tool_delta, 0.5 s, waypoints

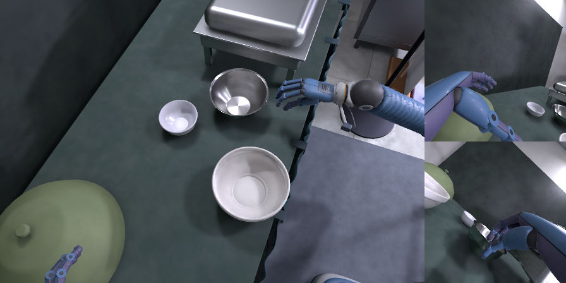R 184 801 548, -67 73 15, -71 -69 16, 22, tips 15 23 145, 24 60 143, 6 59 143, -10 62 138. L -231 594 40, 27 50 82, 83 31 -46, 116, tips 15 27 139, 23 -111 142, 6 -111 142, -11 -111 137. Camera 1702, -5 88 47, 100 6 0

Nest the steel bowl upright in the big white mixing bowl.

R467553491497500500520t500489499i499510499m500511499r500509499 L500500500500500500500
